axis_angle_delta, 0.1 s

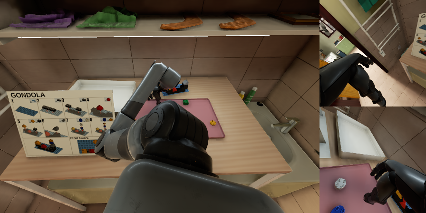R 252 -607 89, 0 -1 -100, 83 -56 1, 56, tips 17 10 124, 27 83 124, 6 82 125, -13 40 67. L 552 87 348, 0 0 -100, -100 0 0, 96, tips 17 13 122, 29 -106 123, 6 -107 125, -18 -107 121. Base. Head -75 45. Camera 72 -79 594, 19 -69 -70, -96 -27 0

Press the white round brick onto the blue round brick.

right position: 1.4 5.5 -1.5; rotation: 0.06 0.01 1.00 11.3; gripper: 5.6; thumb: 0.0 0.0 0.0; index: 0.0 0.0 0.0; middle: 0.0 0.0 0.0; ring: 0.0 0.0 0.0
left position: 0.0 0.0 0.0; rotation: -0.84 -0.53 -0.12 0.1
base: 0.0 0.0 0.0
